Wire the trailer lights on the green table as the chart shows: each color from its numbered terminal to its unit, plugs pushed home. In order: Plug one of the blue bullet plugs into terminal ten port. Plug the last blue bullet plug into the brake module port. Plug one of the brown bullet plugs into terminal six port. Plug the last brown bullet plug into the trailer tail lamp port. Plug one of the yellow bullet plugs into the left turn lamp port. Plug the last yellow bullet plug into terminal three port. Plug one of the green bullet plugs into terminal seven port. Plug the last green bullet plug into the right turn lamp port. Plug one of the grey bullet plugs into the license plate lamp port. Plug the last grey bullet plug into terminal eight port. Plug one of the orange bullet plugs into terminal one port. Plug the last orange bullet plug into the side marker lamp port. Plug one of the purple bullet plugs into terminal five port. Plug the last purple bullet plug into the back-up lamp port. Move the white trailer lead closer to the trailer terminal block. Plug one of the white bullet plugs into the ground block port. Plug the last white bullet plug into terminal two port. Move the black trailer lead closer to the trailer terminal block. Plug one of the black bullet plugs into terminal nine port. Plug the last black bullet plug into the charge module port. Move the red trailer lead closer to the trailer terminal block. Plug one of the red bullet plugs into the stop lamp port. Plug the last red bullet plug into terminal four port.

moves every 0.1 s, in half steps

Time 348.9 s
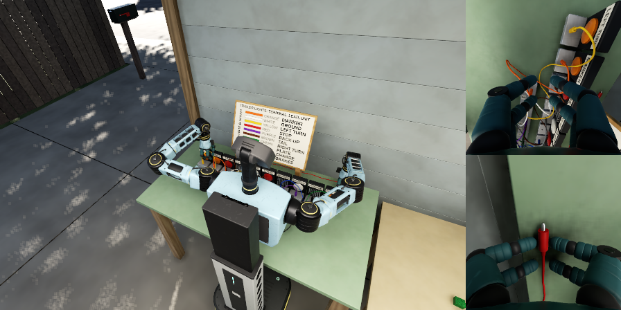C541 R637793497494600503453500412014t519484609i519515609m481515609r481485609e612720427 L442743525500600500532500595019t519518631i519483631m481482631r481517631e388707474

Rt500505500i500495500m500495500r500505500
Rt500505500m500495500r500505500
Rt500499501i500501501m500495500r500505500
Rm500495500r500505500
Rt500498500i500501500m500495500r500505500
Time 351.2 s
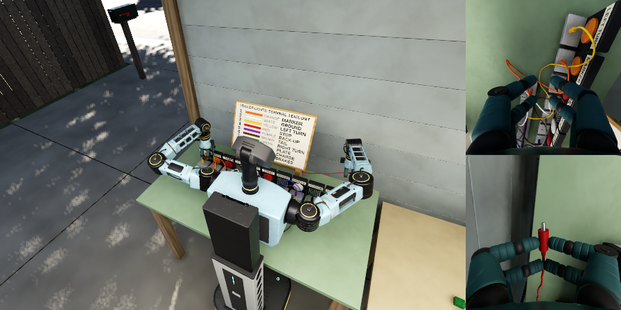C541 R643767494514599498466503406008t519488609i519512609m481507609r481493609e615706421 L442743525500600500532500595019t519518631i519483631m481482631r481517631e388707474

R534382474487472461500
R535384477489472460500
R536386475492472460500
R537386476494472459500
R539386475496472461500
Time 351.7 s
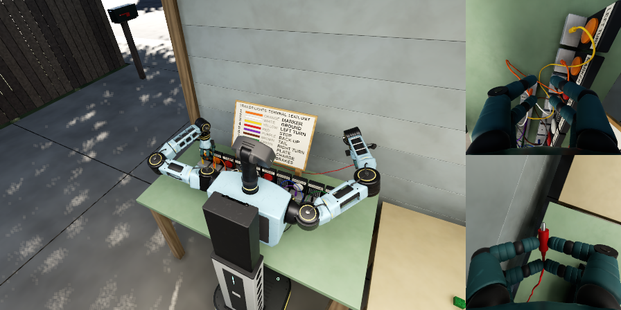C541 R651743489542591498487504401008t519488609i519512609m481507609r481493609e616695415 L442743525500600500532500595019t519518631i519483631m481482631r481517631e388707474

R541388474500470462500
R544392474502470463500
R544392474505468463500
R546394475506468464500
R546394475509468464500
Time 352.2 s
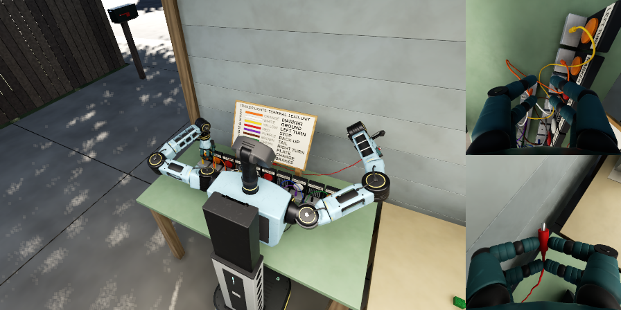C541 R661720485563577512511507401008t519488609i519512609m481507609r481493609e618689404 L442743525500600500532500595019t519518631i519483631m481482631r481517631e388707474

R547396474511468465500
R547398474512466466500
R548400472512466466500e505500434
R548402472512466466500
R548402472512468466500
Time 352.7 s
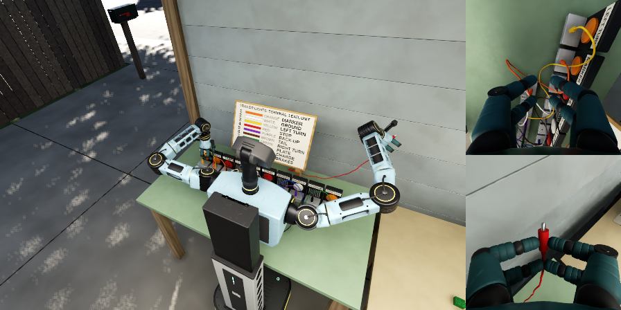C541 R671699480574559534536509407008t519488609i519512609m481507609r481493609e619689390 L442743525500600500532500595019t519518631i519483631m481482631r481517631e388707474

R548400472513466464500
R548400472515466466500
R550402471515466466500
R549402468514466467500
R552402465514464467500
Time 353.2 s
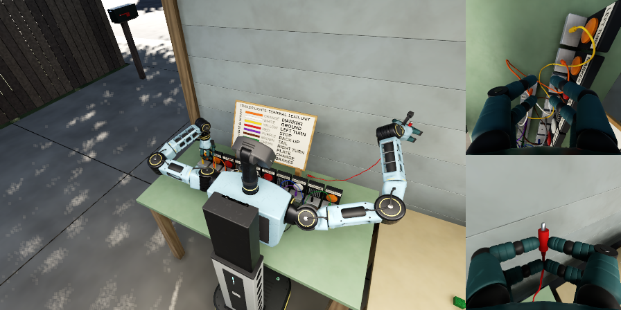C541 R681678475574537557559506420008t519488609i519512609m481507609r481493609e619692380 L442743525500600500532500595019t519518631i519483631m481482631r481517631e388707474

R553402460514464470500
R555402455514462473500
R554404443513460477500
R545412426511458483500
R527422406510462488500
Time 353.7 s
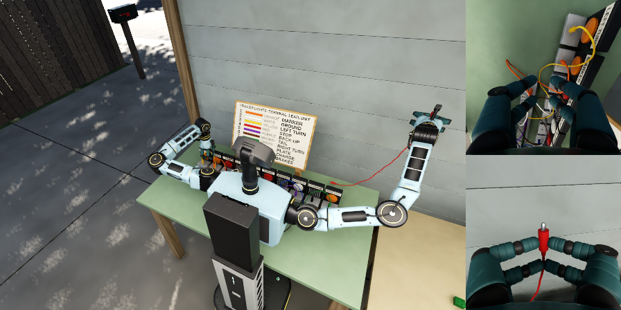C541 R691659465559521578580501439008t519488609i519512609m481507609r481493609e619694376 L443743525500600500532500595019t519518631i519483631m481482631r481517631e388707474

R493442391506470492500
R459460382504482495500
R431478382
R414488387
R406494390500502500500
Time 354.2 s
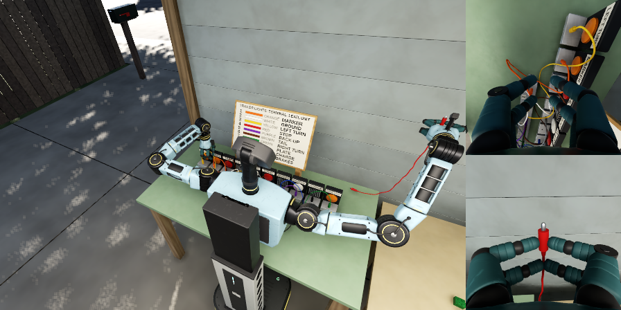C541 R681652442551517584585500448008t519488609i519512609m481507609r481493608e617701365 L442743525500600500532500595019t519518631i519483631m481482631r481517631e388707474

R404498393
R404500393499504502500
R402500395499504502500
R402500395
R402500395
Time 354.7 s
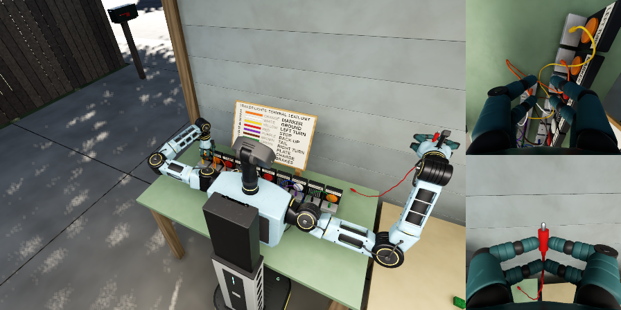C541 R662652420554516583584500446008t519488609i519512609m481507609r481493608e613713354 L442743525500600500532500595019t519518631i519483631m481482631r481517631e388707474

R400500395
R398502397
R397502398496498502500e485514480
R397502401496494502500e485510480
R402500408496492502500e490502487
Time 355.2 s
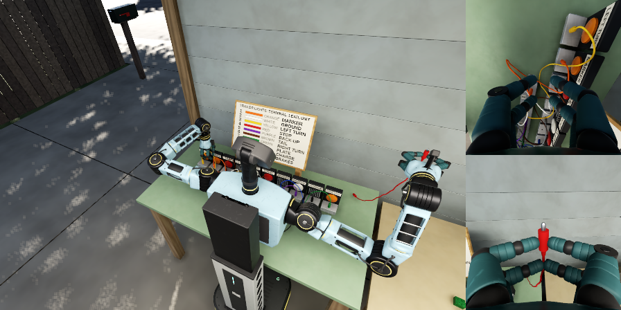C541 R641652399552516584585500447008t519488609i519512609m481507608r481493608e610719350 L442743525500600500532500595019t519518631i519483631m481482631r481517631e388707474

R410500417499492502500e492498488
R428500434499492502500e493494489
R444502452
R464500471
R483500486499498502500
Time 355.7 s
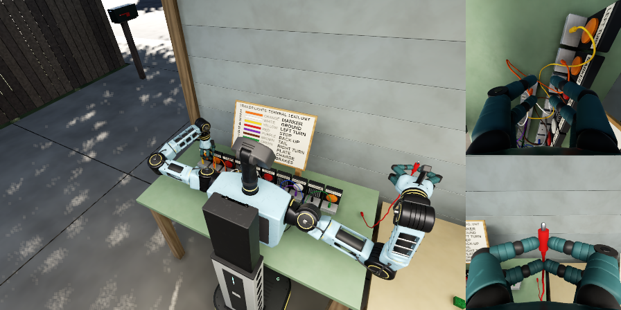C541 R628652388549516586587500450008t519488609i519512609m481507608r481493608e608719347 L442743525500600500532500595019t519518631i519483631m481482631r481517631e388707474

hold
hold
R500500500499500502500
hold
hold
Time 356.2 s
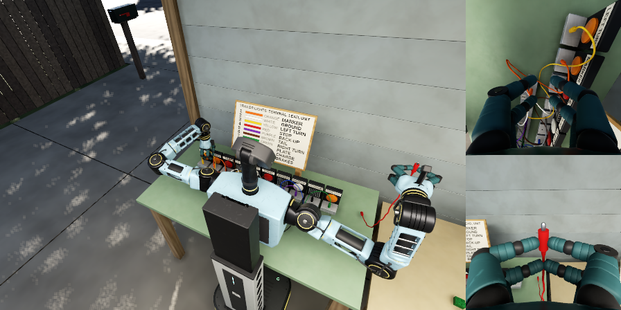C541 R628652388548517586587500451008t519488609i519512609m481507608r481493608e608718348 L442743525500600500532500595019t519518631i519483631m481482631r481517631e388707475

hold
hold
hold
hold
hold
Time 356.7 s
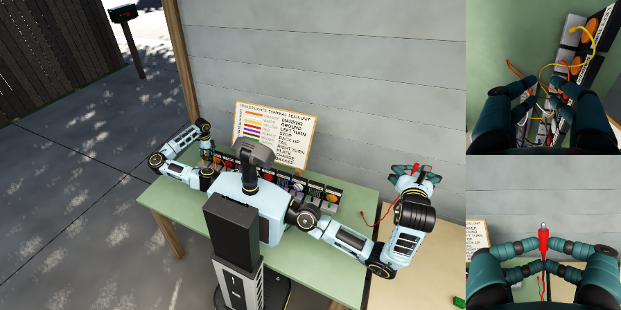C541 R628652388548518586587500451008t519488609i519512609m481507608r481493608e608718348 L442743525500600500532500595019t519518631i519483631m481482631r481517631e388707475

hold
hold
hold
B496503500
B489508500
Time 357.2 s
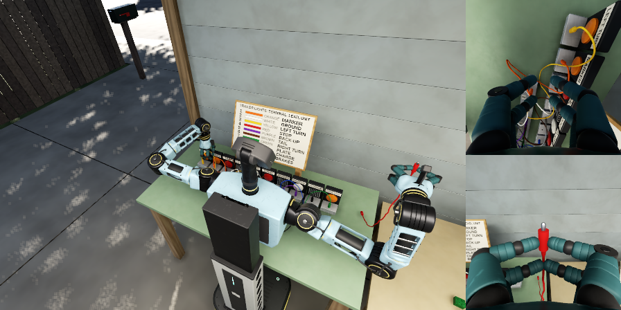C541 R628653388548518586587500451008t519488609i519512609m481507608r481493608e608718347 L442743525500600500532500595019t519518631i519483631m481482631r481517631e388707474

B480514500
B472520500
B464526500
B457531500
B451535500
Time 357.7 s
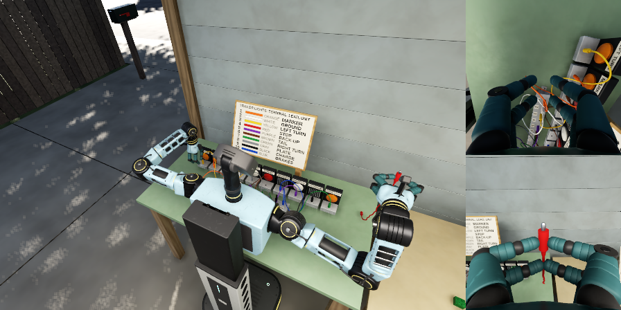C541 R608652378548518586587500451008t519488609i519512609m481507608r481493608e591718340 L423743516500600500532500595019t519518631i519483631m481482631r481517631e371707466

B447538500
B444541500
B442542500
B442542500
B443541500
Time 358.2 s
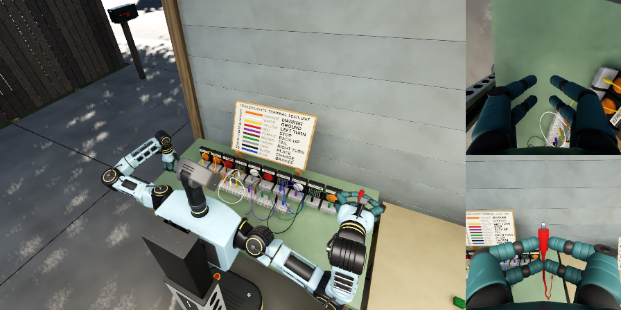C541 R575652363548517586587500451008t519488609i519512609m481507608r481493608e559718325 L390743500500600500532500595019t519518631i519483631m481482631r481517631e339707452

B445540500
B448538500
B453534500
B459529500
B467524501
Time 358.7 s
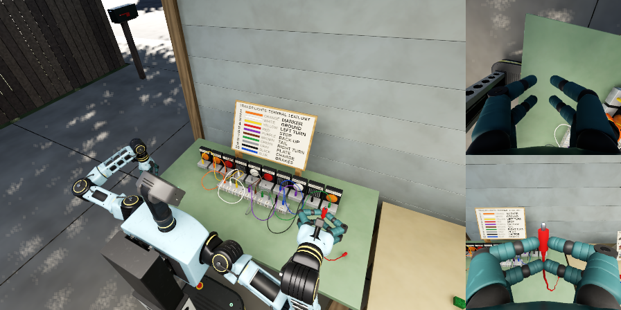C541 R548652350548517586587500451008t519488609i519512609m481507608r481493608e531718311 L362743488501600500532500595019t519518631i519483631m481482631r481517631e311707438

B475519501
B483512500
B491506499
hold
hold
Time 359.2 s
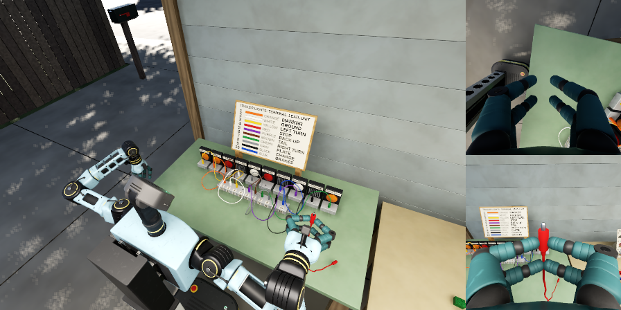C541 R541652347548517586587500451008t519488609i519512609m481507608r481493608e522718307 L356743484500600500532500595019t519518631i519483631m481482631r481517631e302707434

hold
hold
hold
hold
hold
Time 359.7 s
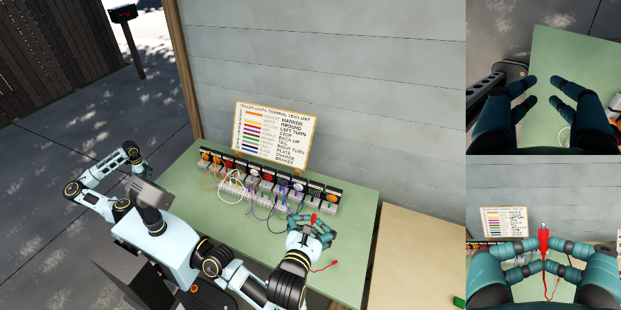C541 R542652347548517586587500451008t519488609i519512609m481507608r481493608e522718307 L356743485500600500532500595019t519518631i519483631m481482631r481517631e302707434

hold
hold
R486504514497490500500
R472508534496480499500
R455512559493468499500
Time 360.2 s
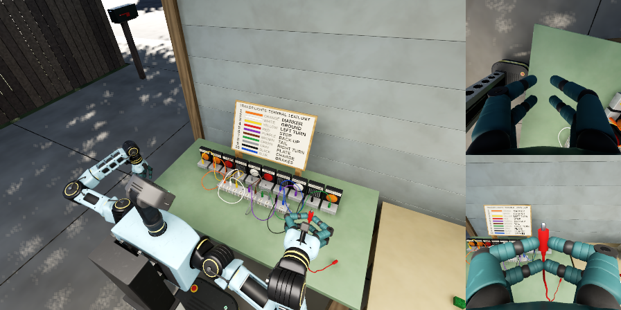C541 R539653351543519588590499456008t519488609i519512609m481507608r481493608e522718307 L356743485500600500532500595019t519518631i519483631m481482631r481517631e302707434

R445516574490460500500
R436518582489456501500
R432520587487452500500
R431520588487452500500
R431520588487450500500
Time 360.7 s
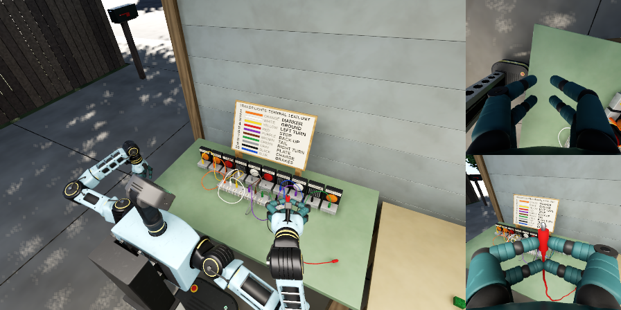C541 R526657368515527595599496486008t519488609i519512609m481507608r481493608e522718307 L356743485500600500532500595019t519518631i519483631m481482631r481517631e302707434

R434520588489450501500
R434520588489450501500
R431522588487450500500
R430524590487452500500
R428526588486452499500
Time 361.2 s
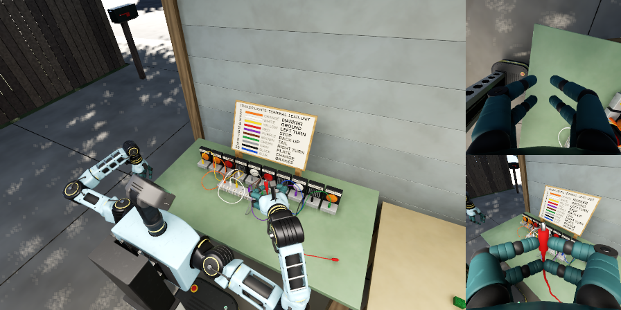C541 R512662387483536592598496520008t519488609i519512609m481507608r481493608e524714310 L356743485500600500532500595019t519518631i519483631m481482631r481517631e302707434

R424530588484452497500
R419538587483454496500
R415546586479456494500
R413556581476460491500
R410564576474462487500
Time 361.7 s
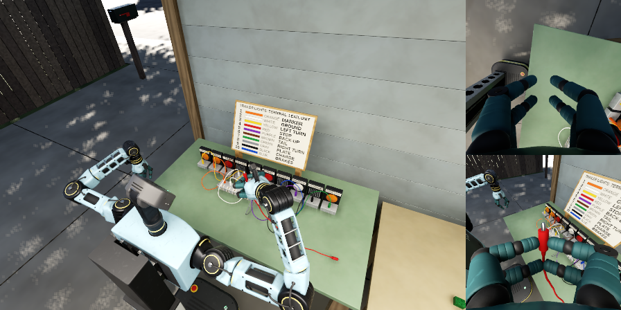C541 R495671404458549576587498549008t519488609i519512609m481507608r481493608e529707318 L356743485500600500532500595019t519518631i519483631m481482631r481517631e302707434

R406576568473466483500e519454559
R405584560470472480500
R406590552468476476500
R408594546467480474500
R411598546469482475500
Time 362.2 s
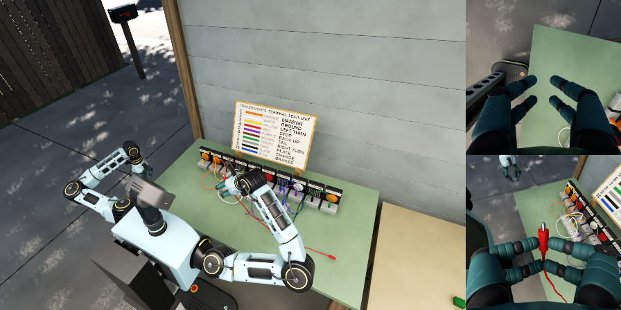C541 R476689416455571554576499565008t519488609i519512609m481507608r481493608e533696332 L356743485500600500532500595019t519518631i519483631m481482631r481517631e302707434

R414602546472484474500
R420606548473484476500
R424610546475486477500e489456602
R428612547476488478500e482460604
R434614547479492478500e475464606
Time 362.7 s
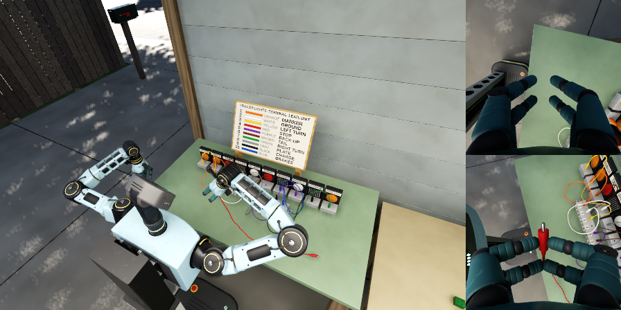C541 R460711426463586535569500572008t519488609i519512609m481507608r481494608e532687352 L356743485500600500532500595019t519518631i519483631m481482631r481517631e302707434

R437616546482492478500e469472611
R441618547482494478500e461478615
R441620547484494479500e453486619
R442620549484494479500e443492621
R444620547484494479500e434500619
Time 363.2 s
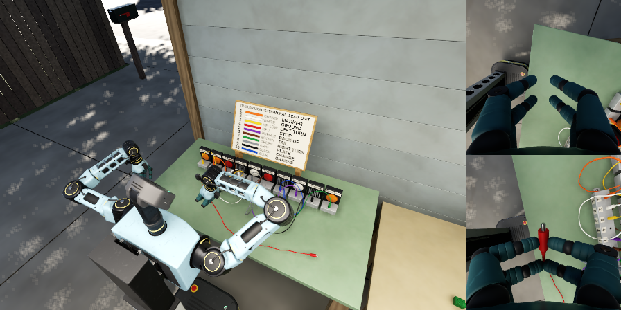C541 R448736436476595520565500576008t519488609i519512609m481507608r481494608e524683376 L356743485500600500532500595019t519518631i519483631m481482631r481517631e302707434

R445620548485492477500
R447622547485490477500
R448622548485488477500
R450624549485484477500
R454624550486480476500
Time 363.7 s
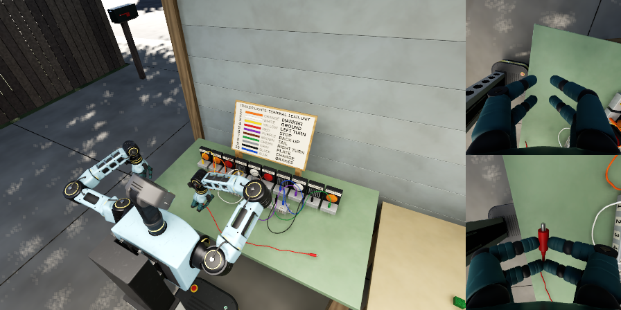C541 R438761446491599506559501581008t519488609i519512609m481507608r481494608e507687400 L356743485500600500532500595019t519518631i519483631m481482631r481517631e302707434

R457626547486478476500
R459626547489476476500e389566573
R467620538491480480500
R474612528494484485500
R486594514
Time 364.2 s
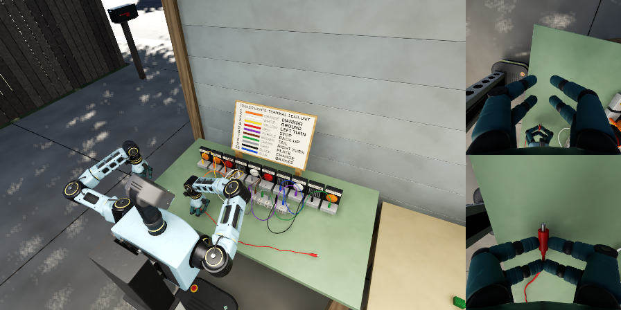C541 R431786455505600496547501588008t519488609i519512609m481507608r481494608e487701414 L356743485500600500532500595019t519518631i519483631m481482631r481517631e302707434

R493574505
R500544500
R501522498i500496498
Rt500499500i500499499m500503500r500497500
Rt500493500i500506500m500511501r500489501
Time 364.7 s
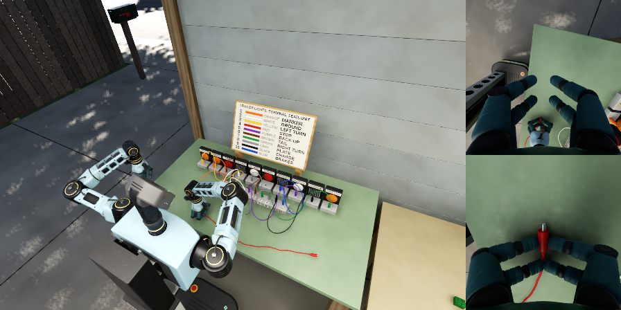C541 R431793455506600497546500589009t519488609i519513608m481508608r481493608e484707416 L356743485500600500532500595019t519518631i519483631m481482631r481517631e302707434

Rt500488500i500511500m500516501r500483501
Rt500488501i500512501m500515501r500485501
Rt500490501i500511501
Rt500493501i500509501
hold
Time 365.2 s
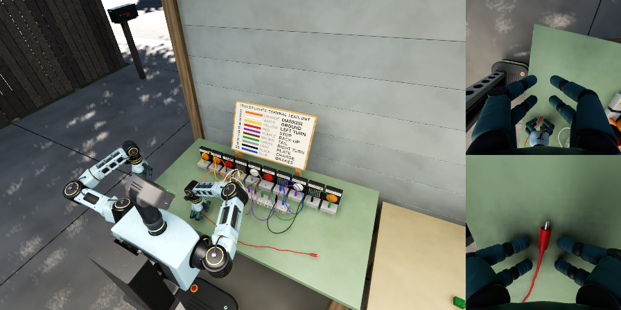C541 R430793455505600497546500589032t519476608i519524608m481524609r481476609e484707416 L356743485500600500532500595019t519518631i519483631m481482631r481517631e302707434

R501500498t500496501
R501498498i500505501
R501492498
R500478497
R500462497t500498501i500502501
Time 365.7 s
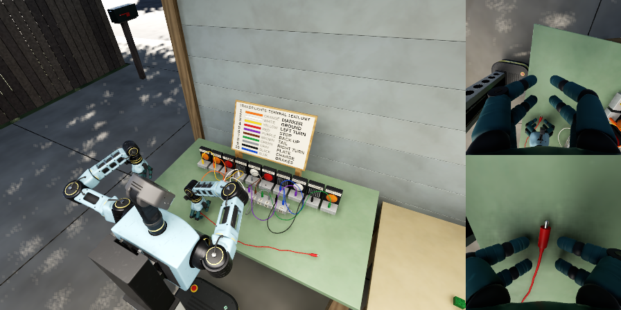C541 R430792455506600497546500589034t519475609i519525609m481524609r481476609e484706416 L356743485500600500532500595019t519518631i519483631m481482631r481517631e302707434

R500444497t500501500i500499500
R501434498
R501436498
R501446498
R501466498
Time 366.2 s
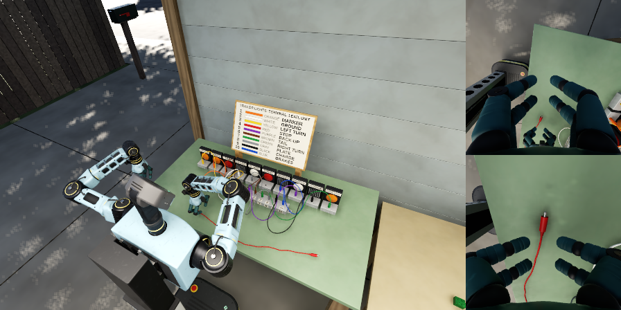C541 R431780456506600497546500589032t519476609i519524609m481524609r481476609e486700415 L356743485500600500532500595019t519518631i519483631m481482631r481517631e302707434

R500482497
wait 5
R503500497
hold
hold
R503498497
hold
hold
hold
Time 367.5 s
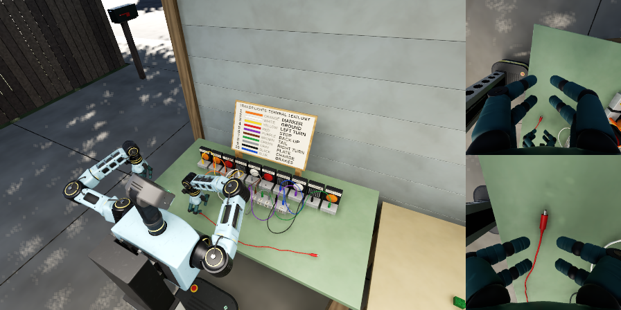C541 R431779455506600497546500589032t519476609i519524609m481524609r481476609e486699414 L356743485500600500532500595019t519518631i519483631m481482631r481517631e302707434

hold
Rt500495507i500505507m500505507r500495507
Rt500483517i500518517m500518517r500482517
Rt500469521i500533521m500533521r500467521
Rt500466515i500533516m500533516r500467516
Rt500477506i500527507m500527507r500473507
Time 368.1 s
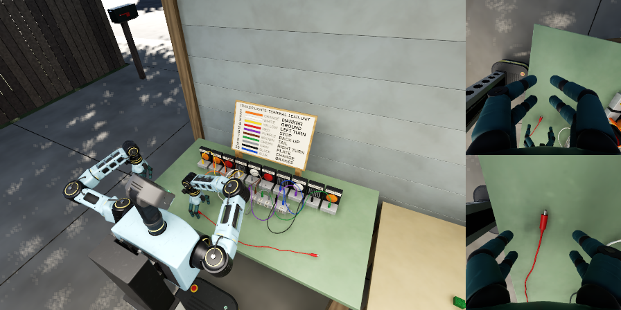C541 R431779455506600497546500589097t519442632i519556631m481556631r481445631e486699414 L356743485500600500532500595019t519518631i519483631m481482631r481517631e302707434

Rt500487500
hold
hold
Rt500499500r500499500
R501494498e494490501 L500492497
R501484498e494480501 L500482497e502484501
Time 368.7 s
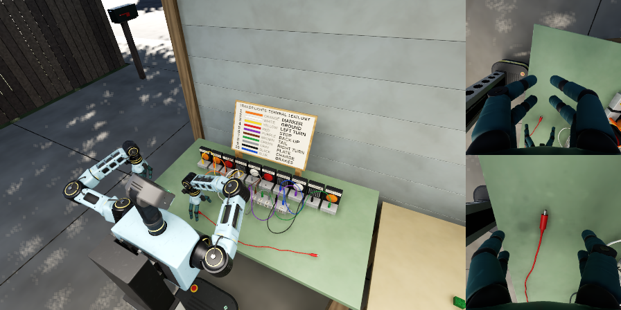C541 R431778455506600497546500589112t519434631i519566631m481566631r481434631e486699414 L356743485500600500532500595019t519518631i519483631m481482631r481517631e302707434

R501468498e494468501 L501468498e502470501
R500454497e497460500 L503454497e502462504
R500442497e498452499 L503442497e502456504
R501446496e499454502 L501444496e502458504
R501446496e499452502 L500446497e500452503
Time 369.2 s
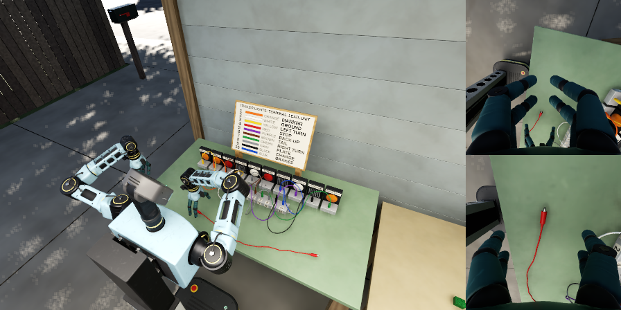C541 R431770456506600497546500589112t519434631i519566631m481566631r481434631e486690414 L356734485500600500532500595019t519518631i519483631m481482631r481517631e302700434

R500448497e497450503 L500448497e502448501
R501442498e496444502 L501442498e502442501
R501444498e496448502 L503444497e502446501
R503448497e497450500 L501446496e502450501
R501454496e497456500 L501454496e500454500
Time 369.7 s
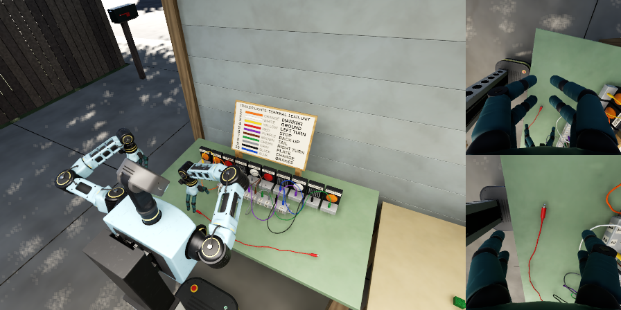C541 R431759456506600497546500589112t519434631i519566631m481566631r481434631e486679414 L356723485500600500532500595019t519518631i519483631m481482631r481517631e302689435

R500458497e496460502 L500456497e500458500
R500456497e497460503 L500456497e500458503
R501452498e497454503 L501450498e500452503
R503444497e499446502 L503444497e500446503
R503442497e497444500 L503442497e500442500
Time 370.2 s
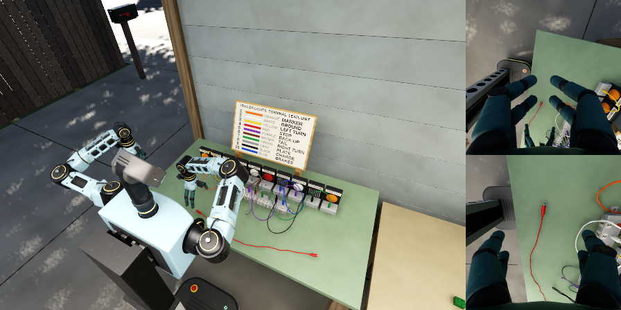C541 R431749456506600497546500589112t519434631i519566631m481566631r481434631e486670414 L356713485500600500532500595019t519518631i519483631m481482631r481517631e302679435

R501446496e497450500 L501446496e500448500
R500452497e496456502 L501452496e500454500
R500452497e496456502 L500452497e500454500
R500454497e496458502 L500454497e499454502
R503454497e499456502 L500452497e502454501
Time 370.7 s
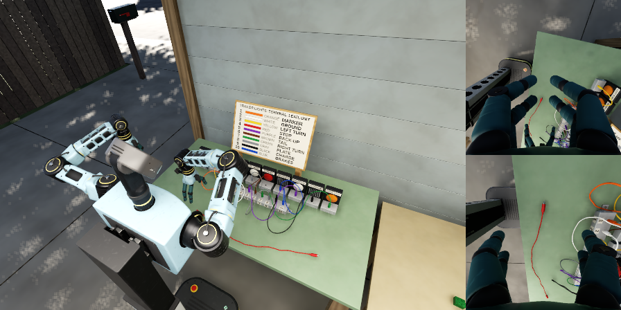C541 R431739456506600497546500589112t519434631i519566631m481566631r481434631e486660414 L356703485500600500532500595019t519518631i519483631m481482631r481517631e302669434

R503452497e499456502 L501452496e500454503
R503456497e496456502 L503456497e497450500
R500466497e495460503 L503464497e498452499
R500480497
hold
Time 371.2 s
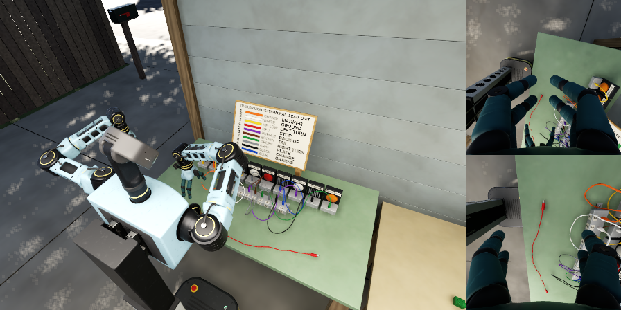C541 R431731456506600497546500589112t519434631i519566631m481566631r481434631e486651414 L356695485500600500532500595019t519518631i519483631m481482631r481517631e302660434

hold
hold
R510500498500508500500t500510500i500490500m500490500r500510500 L506502492502500504500
R518504497501520498500t500512500i500488500m500488500r500512500 L512508489505502507500
R530510498503532500500t500512500i500488500m500489500r500512500 L518516484507504511500
